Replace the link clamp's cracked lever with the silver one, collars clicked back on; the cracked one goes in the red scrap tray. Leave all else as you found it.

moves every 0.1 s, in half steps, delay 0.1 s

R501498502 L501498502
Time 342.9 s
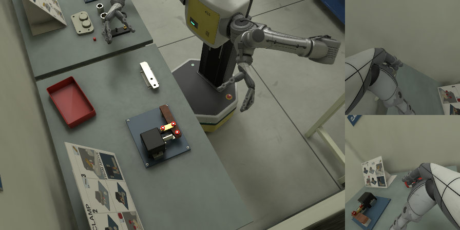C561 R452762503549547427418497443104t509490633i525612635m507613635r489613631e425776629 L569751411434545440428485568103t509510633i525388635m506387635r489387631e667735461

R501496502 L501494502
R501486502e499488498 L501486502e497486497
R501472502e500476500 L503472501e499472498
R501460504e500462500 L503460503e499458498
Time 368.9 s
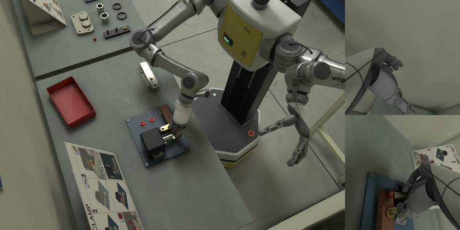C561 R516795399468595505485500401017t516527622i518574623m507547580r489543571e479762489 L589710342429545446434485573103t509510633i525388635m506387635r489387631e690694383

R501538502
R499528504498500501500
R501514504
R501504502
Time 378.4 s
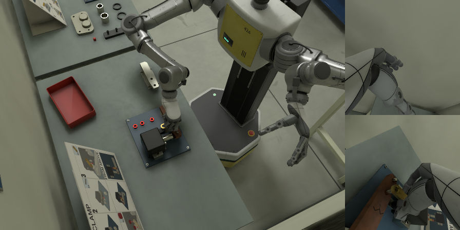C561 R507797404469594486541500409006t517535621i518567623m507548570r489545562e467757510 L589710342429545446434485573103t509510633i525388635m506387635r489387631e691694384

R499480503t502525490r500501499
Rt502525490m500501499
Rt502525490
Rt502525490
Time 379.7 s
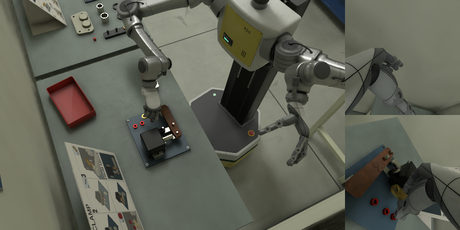C561 R483800417469594486541500409006t517535621i518567623m507549567r489546560e462753531 L588710342429545446434485573103t509510633i525388635m506387635r489387631e691694384

R494578506t502525490
R499558503t502525490
R501536502t502525490
R501522504t502525490
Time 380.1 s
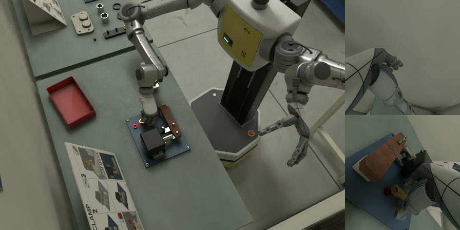C561 R482813418469594486541500409006t517535621i518567623m507549567r489546560e464761532 L589710342429545446434484573103t509510633i525388635m506387635r489387631e691694384

R501508504t502525490
R501502504t502525490
Rt502525490
Rt502525490
R501498502t501519493i504481491
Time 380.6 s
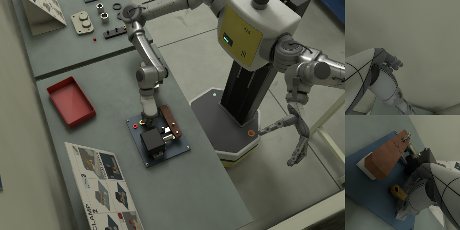C561 R482814418469594486541500409006t517535621i518567623m507549567r489546560e465762532 L588710342429545446434485573103t509510633i525388635m506387635r489387631e691694384

Rt500507498i501493497
R501500502t500499500i499500500
hold
Ri499501500
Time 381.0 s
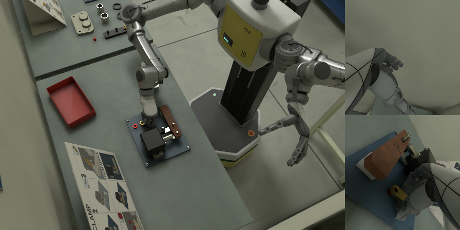C561 R482814418469594486541500409008t517534622i520567623m507549567r489546560e465762532 L589710342429545446434485573103t509510633i525388635m506387635r489387631e691694384

Rt500500499
Rt500498500i499503500
Rt499495500i499505500m500499504r500499503
R501496504t499494501i499506500m500498507r500498506
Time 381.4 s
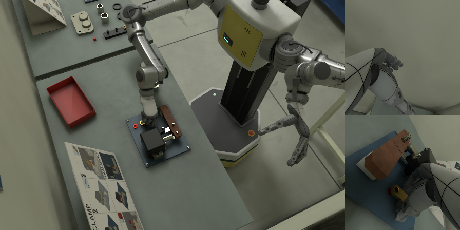C561 R482815418469594486541500409012t517532622i518570623m507549568r489546560e465762532 L588710342429545446434485573103t509510633i525388635m506387635r489387631e691694384

R501480504t499496500i499503500m500498508r500498508
R501462504499504498500t500499500m500499507r500498507
R508452504497514492500m500500505r500499505
R517452507496524489500m500501504
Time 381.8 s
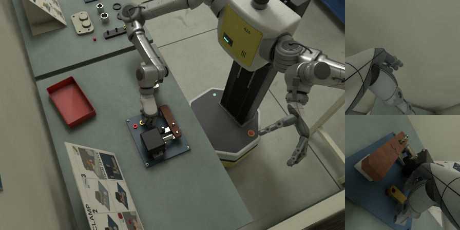C561 R482811418469594486540500408017t516527622i517574623m507546576r489544568e464760532 L588710342429545446434485573103t509510633i525388635m506387635r489387631e691694384

R523452507494532487500
R526452508493534485500
R530450507494536483500
R535450505494536483500
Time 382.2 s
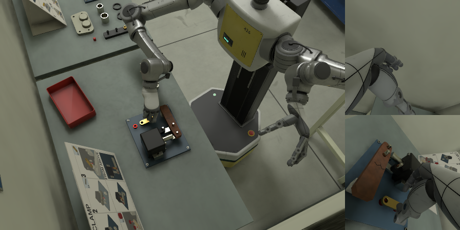C561 R486801419475596488520493402017t516527622i517574623m507547580r489543571e465762532 L589710342429545446434485573103t509510633i525388635m506387635r489387631e691694384

R540452505495534485500
R538456506494530487500
R531466504497524491500
R520478504497516492500
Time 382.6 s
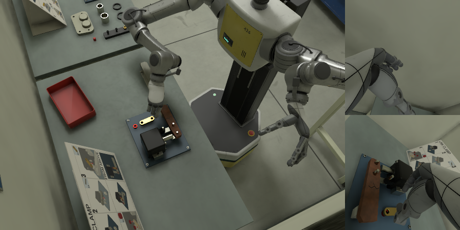C561 R495791420484598489492487401017t516527622i517574623m507547580r489543571e467766527 L589710342429545446434485573103t509510633i525388635m506387635r489387631e691694384

R511486502499508496500
hold
hold
hold
